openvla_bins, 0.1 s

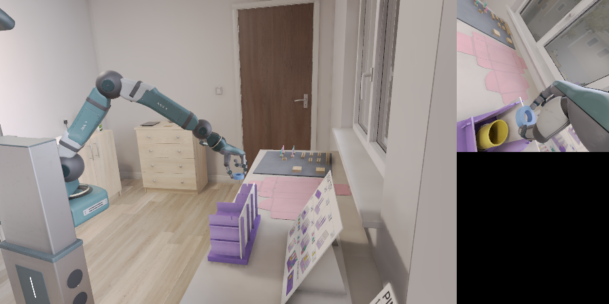R 40 87 1274, 18 97 17, 94 -22 26, 23, tips 15 20 124, 16 73 125, 7 44 63. Base. Camera 669, -5 -96 -28

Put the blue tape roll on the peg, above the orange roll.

128 128 128 128 128 128 20 128 128 128 128 128 128 128 128 128 114 128 125
